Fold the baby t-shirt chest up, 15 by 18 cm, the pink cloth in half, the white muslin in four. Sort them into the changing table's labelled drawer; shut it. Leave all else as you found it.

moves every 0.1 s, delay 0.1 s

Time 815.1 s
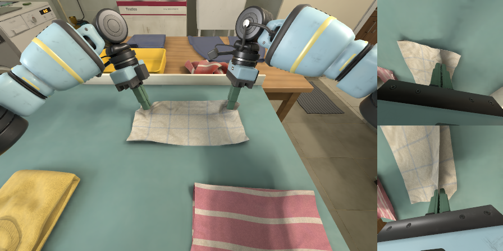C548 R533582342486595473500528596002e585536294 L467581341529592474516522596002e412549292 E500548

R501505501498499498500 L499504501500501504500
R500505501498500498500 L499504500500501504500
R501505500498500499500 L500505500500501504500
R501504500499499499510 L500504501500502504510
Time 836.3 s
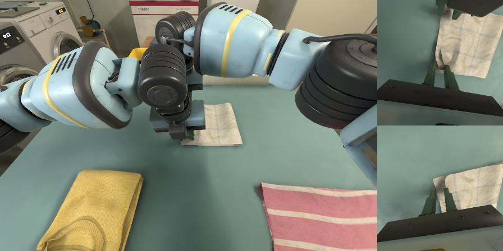C548 R498585344506600500600494501020e554530296 L498585315514596522599486497020e415546294 E500548

R489500506502500503500 L489501500500499503500
R491500505502500502500 L490501500
R493500504502500503500 L492500499500500502500
R495499503501500503500 L492499499500499502500
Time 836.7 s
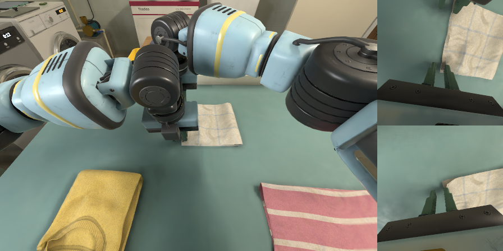C548 R493585347502600502600498501020e550531295 L493585315511597523599490498020e413546293 E500548

R498494503501500503500 L493495498499499502500
R499489502500500503503 L494491497499500502503
R500485501500500503500 L495487495499500502500
R499484500500500503503 L495485495499500502503
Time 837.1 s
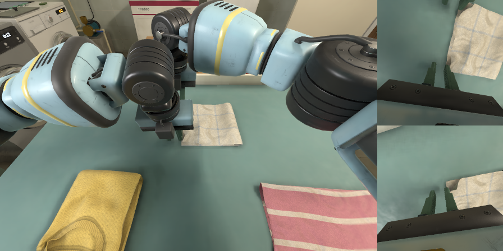C548 R492582348497600503600503501023e551530295 L490583314508597522600492499022e411545292 E500548

R500484500500500503500 L494484495
R502486500500500502503 L492485494498499501504
R505489500 L490487493e492489497
R508490499500500500503 L489487493498500500503
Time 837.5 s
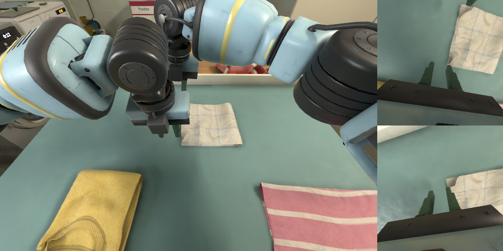C548 R492576348493600504600507501029e553528295 L487576311506598520600494500029e410541292 E500548

R512490499 L487487492497500500500e489488495
R516490499500500500504 L485487492497500501503e485482493
R518491498 L483487492497500501500e484484492
R518492498 L483488491497500500500
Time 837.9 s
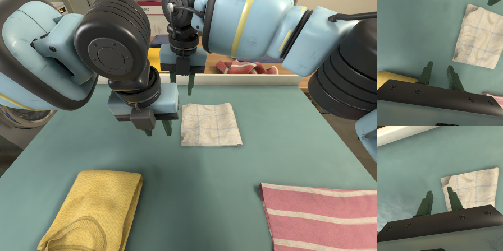C548 R497572348493600504600507501036e558525295 L481570308505598517600495500035e405535290 E500548

R512496499 L489493495
L496498499
L500500500
hold
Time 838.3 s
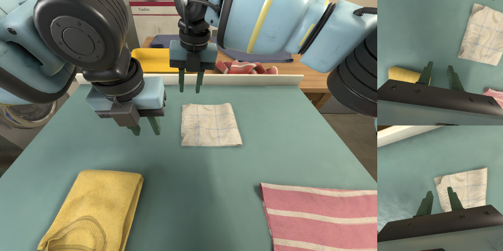C548 R502570347493600504600507501036e563524295 L477567306505599514600495500035e401533288 E500548

hold
hold
R498508496
R497517492500500499500
R497520491501500498500
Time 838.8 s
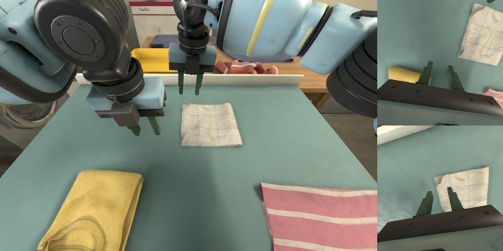C548 R501572346494600504600506501036e564525295 L477567306505599514600495500035e401533288 E500548

R497518493
R497517496501500499500
R497516498501500499500
R497514499
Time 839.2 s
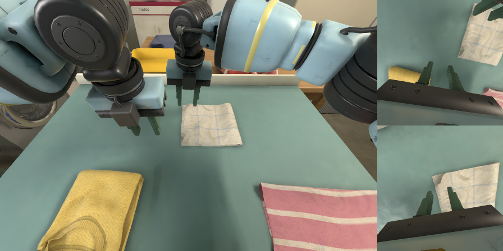C548 R500580343496600505600504501036e565528296 L477567306505599514600495500035e401533288 E500548

R498513500
R497511502
R497507503
R495503504
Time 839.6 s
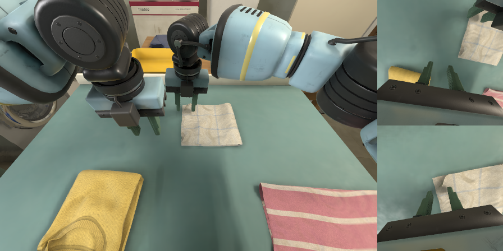C548 R499585344496600505600504501036e563531297 L477567306505599514600495500035e401533288 E500548

R494501506
R493501508
R492501509
R492501509
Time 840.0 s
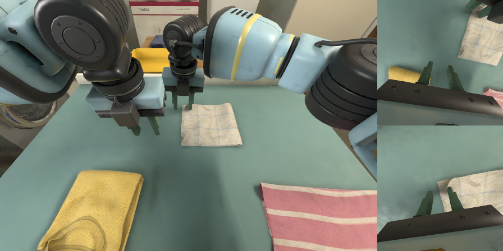C548 R496586346496600505600504501036e560532297 L477567306505599514600495500035e401533288 E500548

R492501509
R492500510
R491500510
R491500509
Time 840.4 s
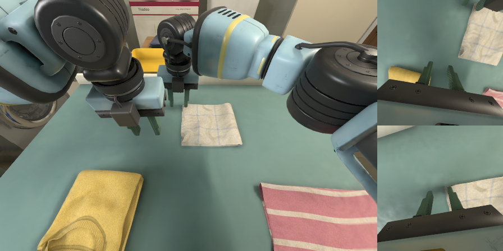C548 R492586351496600505600504501036e552533296 L477567306505599514600495500035e401533288 E500548

R492500507
R494500505
R497499504
R499497502501498501500
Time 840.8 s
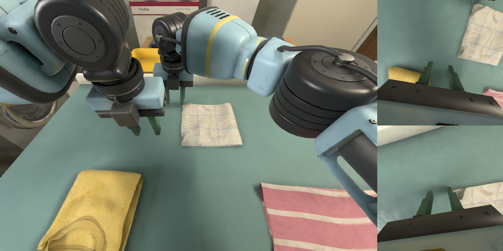C548 R489586354496600505600504501036e544534294 L477567306505599514600495500035e401533288 E500548

R500493500501497502500
R500489500501497502500
R500485500501497502500
R501482499501497502500
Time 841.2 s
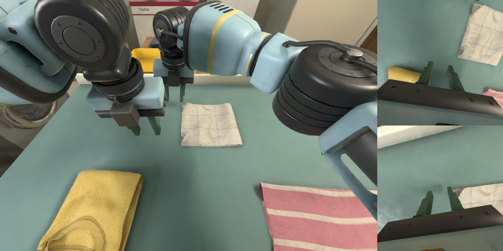C548 R489582354493600507600507506036e546531295 L477567306505599514600495500035e401533288 E500548

R502482498500497502500
R502489498
R500497499500500500500
L500500500
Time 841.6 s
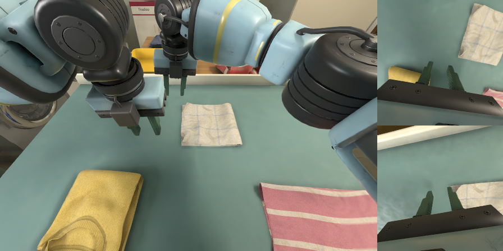C548 R490577353491599507599508508036e548529295 L477567306505599514600495500035e401533288 E500548

R500500500
R502499500500499500500 L500500500500501500500
R507497499501496500500 L499500503501504501500
R513494498501493500500 L498500506502507503500
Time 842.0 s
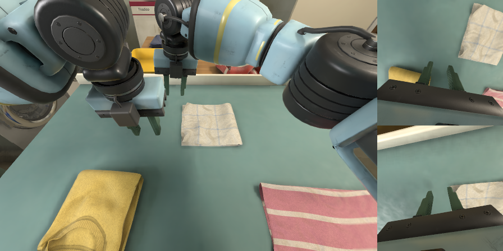C548 R490576353491599507599508509036e549529295 L477567306505599514600495499035e401533288 E500548

R518492498501491500500 L498500508502509504500
R520491497501489499500 L498499509502511504500
R521490497501488499500 L497500510503512504500
R522490497501488499500 L496500511503512505500
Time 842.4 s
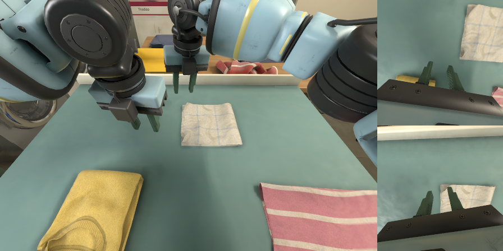C548 R498573352491599508597507524036e558527296 L476567309502599517599501484035e401533288 E500548

R524490497501487499500 L496500512503513506500
R525490496501485500500 L496500512504514506500
R524490496501485500500 L496500512504515505500
R524490496501484499500 L496499513504516505500
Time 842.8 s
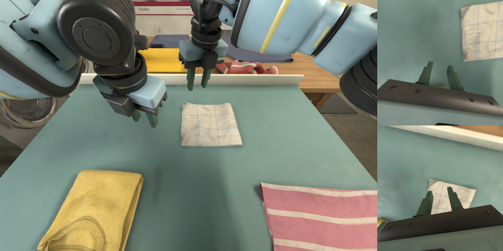C548 R509568350490599507590506544036e569525295 L474567315498598522593510464035e402532288 E500548

R524491496501484499500 L496499514504516506500
R525492495501483499500e523495495 L496499515504516507500
R524494495502483499500e524496494 L496499515504517507500
R523495496503483500500e524498494 L496499515504517506500
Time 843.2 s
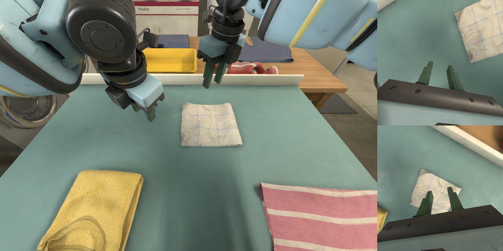C548 R521564348489599507573503568036e582523293 L472567322495596529577522440035e402531288 E500548

R522495496502483500500 L495499515504517506500
R522495496502483500500 L496500515504517507497
R521495496503483500500 L497500514504517507500e497495498
R520496496503483500500 L497500514504517506500
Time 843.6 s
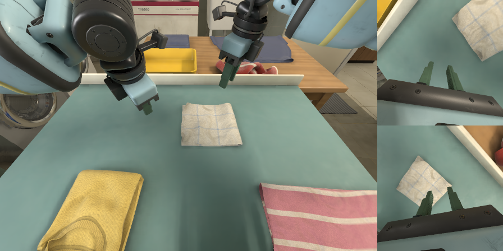C548 R530562346487599508553500585036e592523290 L470566328494593536557533424032e401530288 E500548

R519496496502484500500 L496499514504516506500
R518496496502484500500 L496499514504516506500
R516497497502485500500 L497499513504515505500
R515498497502486500500 L497499512504514505500
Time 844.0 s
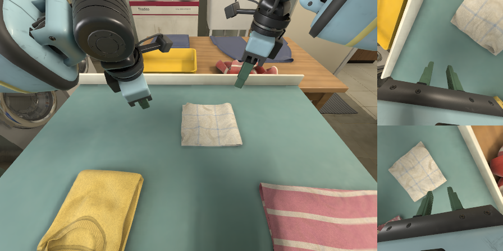C548 R537560345485599509534497594036e598524288 L469566333495591542536540416032e400530287 E500548

R514498496502486500500 L497500511503514505500
R513498496502487500500 L498500511503513505500
R511499497502488500500 L498500510503512505500
R510500498502489500500 L498499509503511504500
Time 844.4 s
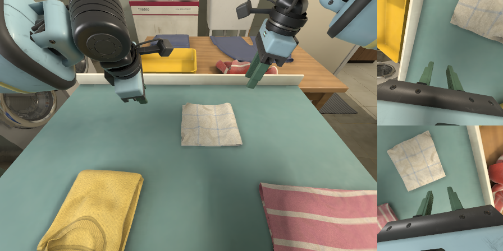C548 R544560343483598509511493599036e604525285 L467566339498588547513547413032e398530286 E500548

R508500498501491499500 L498499508502509503500
R507500498501492499500 L498500507502508503500
R504499499501495500500 L499500505502505502500
hold
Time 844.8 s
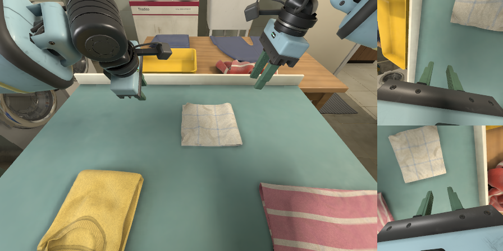C548 R547560342483598509500491600036e606526284 L467566342500587550501550413032e397531285 E500548

L500500500500500500500
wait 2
B496499500
B489499500
L501499498 B481498500
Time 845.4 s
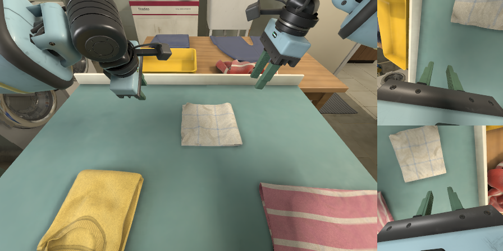C549 R547560342483598508500491600036e607526283 L467566342500587550501550413032e397531285 E500548

B474497500
B467497500
B460497500
B454496500
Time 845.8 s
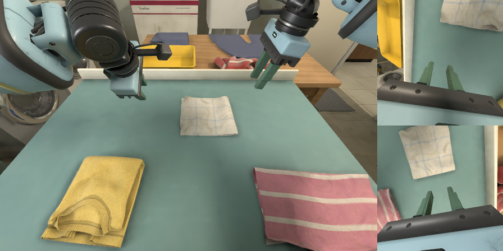C548 R547560342483598508500491600036e607526283 L467566342500587550501550413032e397531285 E500548

R500499498 B448495500
B443494500
B439494500
B436494500
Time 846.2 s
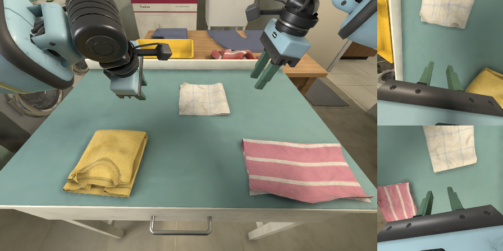C548 R547560342483598508500491600036e607526283 L467566342500587550501550413032e397531285 E500548

B433494500
B431493500
B430493500
B429493500
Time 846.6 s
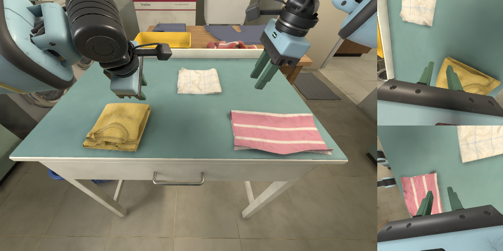C548 R547560342483598509500491600036e607526283 L467566342500587550501550413032e397531285 E500548

B430494500
B431494500
B433494500
B436493500
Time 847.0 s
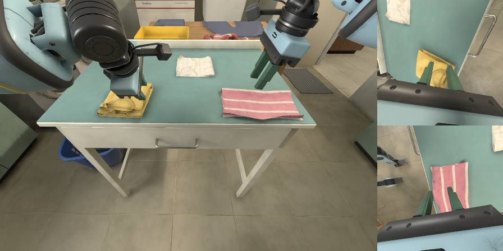C548 R547559342483598509500491600036e607526284 L467566342500587550501550413032e397531286 E500548

B441494500
B445495500
B451495500
B456496500
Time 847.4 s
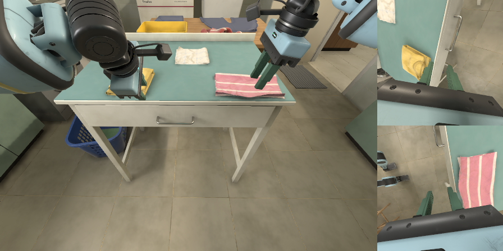C548 R547559342483598509500491600036e607526284 L467566342500586550501550414032e397531286 E500548

B462496500
B468497500
B475498500
B483499500
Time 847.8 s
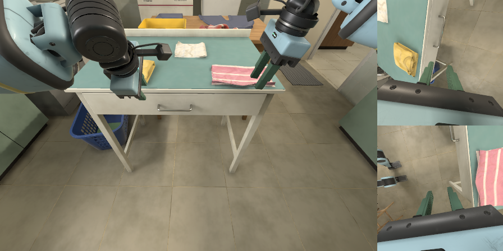C548 R547559342483598509500491600036e607526284 L467566342500586550501550414032e397531286 E500548

B491499500
hold
hold
hold
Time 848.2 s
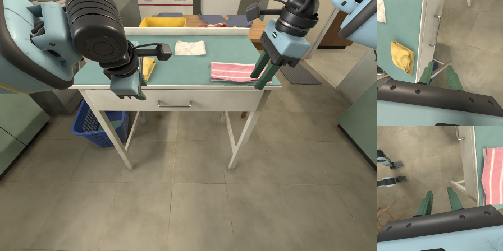C548 R547559342483598509500491600036e607526284 L467566342500586550501550414032e397531286 E500548

hold
hold
hold
hold
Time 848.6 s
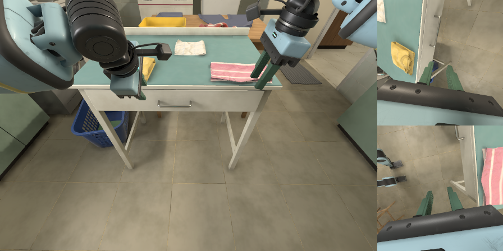C548 R547559342483598509500491600036e607526284 L467566342500587550501550413032e397531285 E500548

L505506502503500500500
L511512503505500500500
L515517505507500500500
L515518506508500500500
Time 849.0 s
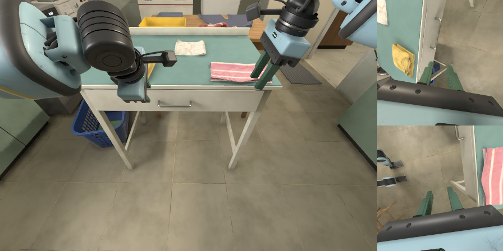C548 R547559342483598509500491600036e607526284 L471570343499583556501556417032e399533287 E500548

L516519508509500500500
L516521509509500500500
L516522511510501500500
L515522512511501499500
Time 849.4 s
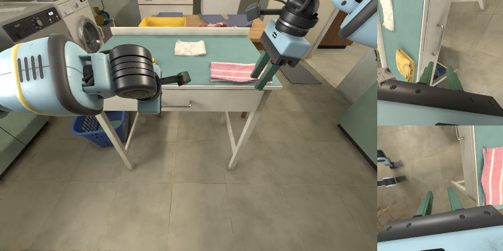C548 R547559342483598509500491600036e607526284 L477578347499576565500565424032e403538289 E500548

L514522513511500499500
L513522514511500500500e514515505
L511522515512500500500e512514504
L508522515512500500500
